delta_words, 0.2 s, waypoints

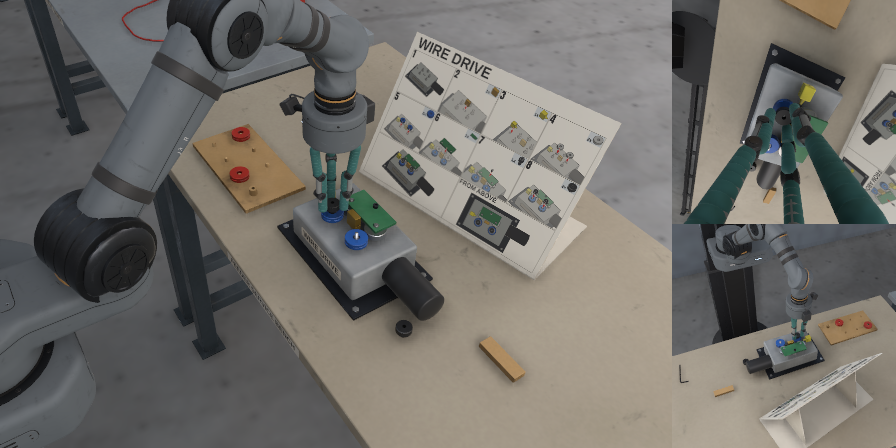R 8 763 839, 0 100 0, -13 0 99, 26. Base. Camera 877, 1 70 71, 100 -2 0

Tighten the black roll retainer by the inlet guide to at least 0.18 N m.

R right 0 cw 26 close 9 B500500500
